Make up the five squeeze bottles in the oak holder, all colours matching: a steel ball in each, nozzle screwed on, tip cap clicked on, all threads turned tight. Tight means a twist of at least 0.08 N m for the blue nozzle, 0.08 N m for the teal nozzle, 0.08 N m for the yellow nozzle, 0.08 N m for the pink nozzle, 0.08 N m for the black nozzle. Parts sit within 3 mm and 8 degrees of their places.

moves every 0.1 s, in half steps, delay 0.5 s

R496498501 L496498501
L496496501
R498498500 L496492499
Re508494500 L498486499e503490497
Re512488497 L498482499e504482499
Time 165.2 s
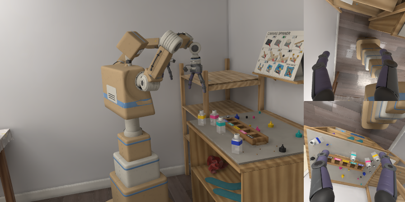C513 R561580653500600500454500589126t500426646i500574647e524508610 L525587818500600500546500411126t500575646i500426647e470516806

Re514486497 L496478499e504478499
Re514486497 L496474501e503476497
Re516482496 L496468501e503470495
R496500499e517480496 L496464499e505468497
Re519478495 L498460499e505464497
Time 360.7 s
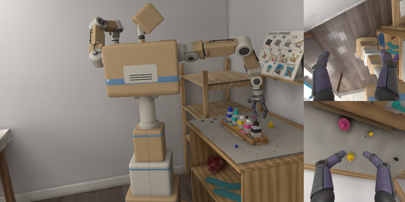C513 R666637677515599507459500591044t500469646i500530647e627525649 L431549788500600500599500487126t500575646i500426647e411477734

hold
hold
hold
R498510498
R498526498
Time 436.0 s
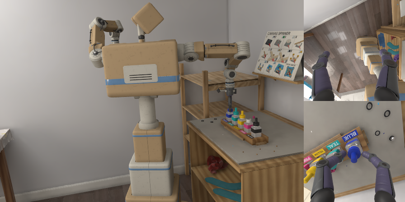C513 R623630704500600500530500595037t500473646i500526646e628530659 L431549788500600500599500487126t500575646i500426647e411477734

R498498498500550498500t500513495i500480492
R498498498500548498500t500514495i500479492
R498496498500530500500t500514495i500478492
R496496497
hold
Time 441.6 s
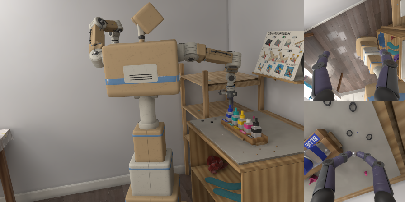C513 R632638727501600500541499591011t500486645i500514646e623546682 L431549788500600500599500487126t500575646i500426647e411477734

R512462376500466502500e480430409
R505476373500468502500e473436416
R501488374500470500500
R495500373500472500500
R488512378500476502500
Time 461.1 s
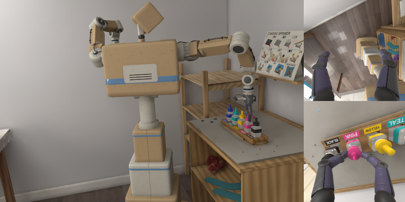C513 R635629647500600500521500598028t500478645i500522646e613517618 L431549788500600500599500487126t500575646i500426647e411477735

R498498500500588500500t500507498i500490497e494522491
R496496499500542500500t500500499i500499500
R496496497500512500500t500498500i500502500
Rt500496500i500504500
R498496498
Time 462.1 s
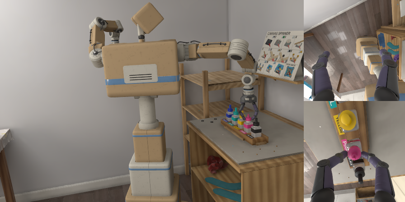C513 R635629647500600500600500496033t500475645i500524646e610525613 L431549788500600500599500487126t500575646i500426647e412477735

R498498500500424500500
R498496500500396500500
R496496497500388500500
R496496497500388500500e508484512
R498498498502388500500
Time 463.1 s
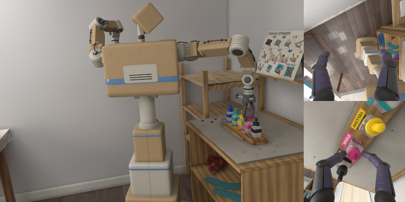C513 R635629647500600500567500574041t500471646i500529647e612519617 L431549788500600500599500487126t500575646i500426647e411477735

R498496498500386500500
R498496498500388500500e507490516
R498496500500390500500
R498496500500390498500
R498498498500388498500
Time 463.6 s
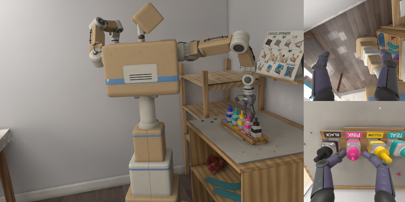C513 R635629647500600500472500596041t500471646i500529647e614515620 L431549788500600500599500487126t500575646i500426647e411477735

R498498498500388500500
R498496498500390500500e507492518
R496496497500390500500
R496496497500388500500
R498498500502388500500
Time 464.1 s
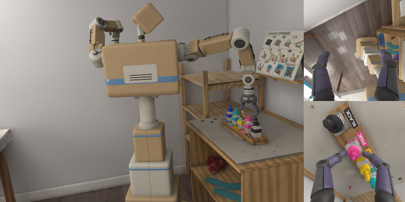C513 R635629647500600500403500526041t500471646i500529647e616511625 L431549788500600500599500487126t500575646i500426647e412477735

R498498500502390500500t500503500i500497500e506494513
R498498498500422498500t500505500i500494500
R498500498500464498500t500505500
Rt500505500i500494500
R498498498500500500500t500505500i500494500
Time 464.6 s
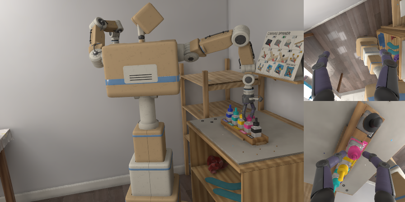C513 R635629647500600500428500431041t500471646i500529647e618507631 L431549788500600500599500487126t500575646i500426647e412477735

Rt500502499i500496499
Rt500507498i500488496
Rt500512495i500480492
R498496498500532500500t500515495i500478492
R496496497500576500500t500515495
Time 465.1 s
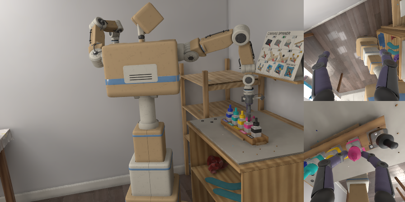C513 R635629647500600500476500403031t500476646i500524647e619507633 L431549788500600500599500487126t500575646i500426647e411477735

R496498497500604500500i500479492
R498498500500614500500e493512480
R498496500500612500500
R498496498500612500500
R496498497500614500500
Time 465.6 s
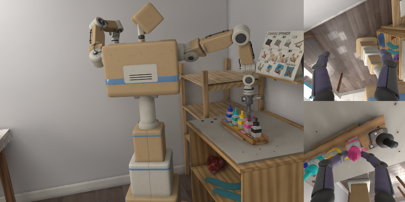C513 R635629647500600500468500405028t500477646i500522646e619507632 L431549788500600500599500487126t500575646i500426647e411477735

R496498497500612500500e493516480
R498498500500612500500
R498498500500612500500
R498496500500614500500
R498496500502614500500e490518478
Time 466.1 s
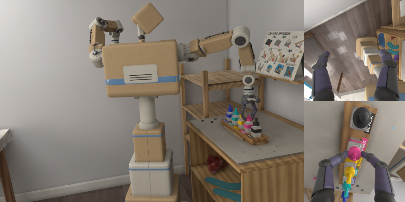C513 R635629647500600500403500475028t500478646i500522646e617509628 L431549788500600500599500487126t500575646i500426647e412477735

R498498498502612500500
R496498497500612502500
R496498499500612502500
R498496500500614500500e492520486
R498496500500610500500
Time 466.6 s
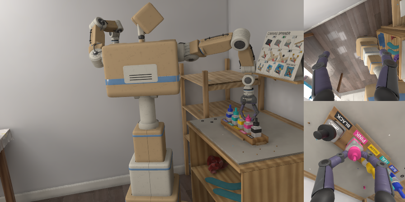C513 R635630647501600500429501570028t500478646i500522646e616513623 L431549788500600500599500487126t500575646i500426647e412477735

R498498500500614500500
R498498498500612500500e492524486
R498498498500610500500
R498498498500612500500
R498498498500612500500t500513495i500481493
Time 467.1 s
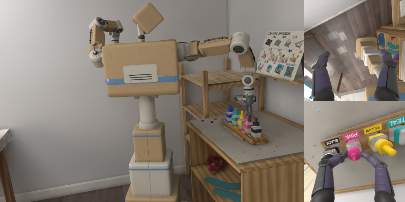C513 R635630647500600500522500597028t500478646i500522646e613517619 L431549788500600500599500487126t500575646i500426647e412477735

R498496500500578498500t500506498i500491497
R496494499500536498500t500499500i500501500
Rt500497500i500502500
Rt500496500i500504500
Rt500495500i500505500
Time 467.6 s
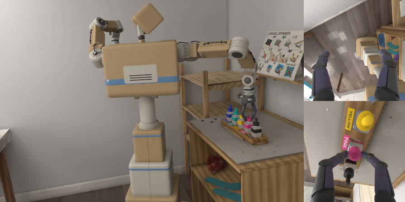C513 R635630647500600500595500531028t500478646i500522646e611523615 L431549788500600500599500487126t500575646i500426647e412478735

hold
hold
hold
R498496498500456500500e503500505
R498496498500412500500
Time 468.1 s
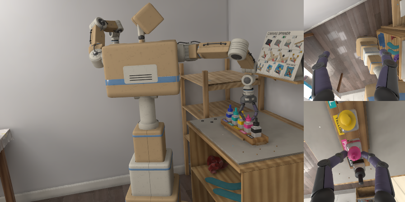C513 R635630647500600500600500495033t500475646i500524647e610524614 L431549788500600500599500487126t500575646i500426647e412478735

R498496500500390500500
R498498500500390500500
R498498500500390500500
R498498498500392500500e510484514
R498496498502392500500
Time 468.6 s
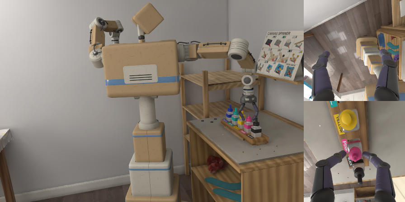C513 R635630647500600500600500506041t500471646i500529647e610524614 L431549788500600500599500487126t500575646i500426647e412478734

R496496497502390500500
R496498497500390500500
R498498500500390498500e509488516
R498496500500390500500
R498496498500394500500
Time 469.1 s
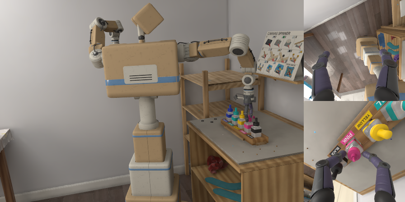C513 R635630647500600500549500587041t500471646i500529647e613519618 L431549788500600500599500487126t500575646i500426647e412478734

R498496498500392500500
R498498500500392498500e507490516
R498498500500392498500
R498496498500392500500
R498496498500394500500
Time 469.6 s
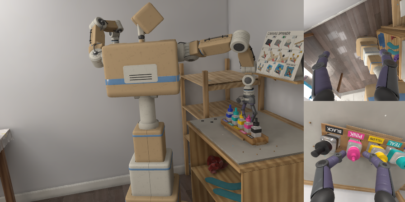C513 R635630647500600500453500588041t500471646i500529647e615514622 L431549788500600500599500487126t500575646i500426647e412477735

R498498498500392500500e506492513
R496498497500392500500
R496496497500390500500
R498496498502390500500
R498496498502392498500
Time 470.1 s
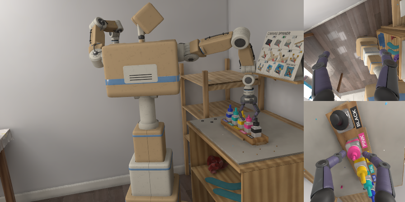C513 R635630647500600500400500509041t500471646i500529647e617510627 L431549788500600500599500487126t500575646i500426647e412477735

R498498498500392498500e505494515
R498498500500400500500t500505500i500495500
R498498500500436500500
R498498498t500505500i500495500
Rt500505500i500495500
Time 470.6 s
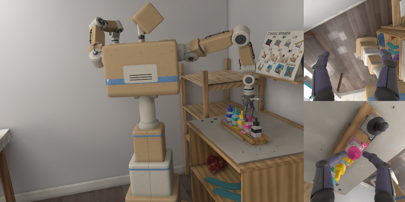C513 R635630647499600500438500422041t500471646i500529647e619508631 L431549788500600500599500487126t500575646i500426647e412477735

R498498498t500505500i500495500
Rt500502500i500496499
Rt500506498i500488496
R498498498500506500500t500512495i500480492
R498498498500544500500t500514495i500478492
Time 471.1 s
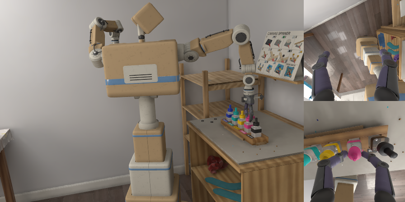C513 R635630647500600500501500400033t500476646i500525647e620506635 L431549788500600500599500487126t500575646i500426647e412477735

R496498497500584500500t500515495e495508483
R496498499500604500500
R498498498500608500500
R498496498500608500500t500514495
R498496498500610500500e493512480
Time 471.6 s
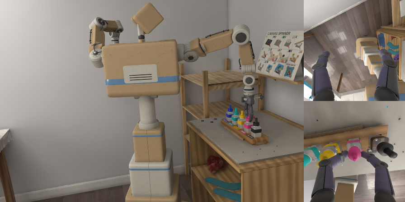C513 R635630647500600500500500400028t500478646i500523646e620507635 L431549788500600500599500487126t500575646i500426647e412477735

R496498499500610500500
R496498499500608500500
R496498497500610500500
R498498498500608500500e493516482
R498498500500608500500
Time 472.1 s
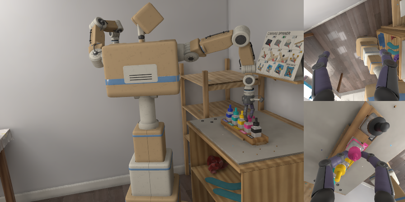C513 R636630647500600500423500436028t500478646i500522646e619508630 L431549788500600500599500487126t500575646i500426647e412477735

R498498500500608500500
R498498498500606502500
R498498498500610502500e493518482
R496498499500608500500
R496498499500608500500
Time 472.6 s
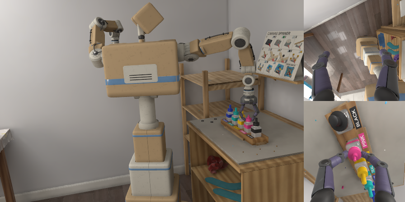C513 R635630647500600500405500530028t500478646i500522646e617511625 L431549788500600500599500487126t500575646i500426647e412477735

R498498500500606500500
R498498500500606500500e491522482
R498498500500610500500
R498498498500610500500
R498498498500610500500
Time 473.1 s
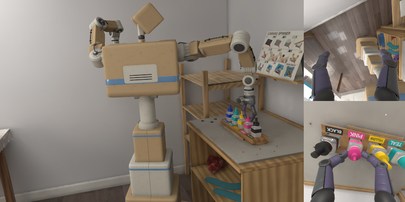C513 R635630647500600500473500596028t500478646i500522646e615516621 L431549788500600500599500487126t500575646i500426647e412477735

R498498500500608498500
R498498500500608498500e489522484
R498496498500600500500t500511497i500484495
R498496498500566500500t500504499i500494499
R498494500500526500500t500499500i500501500
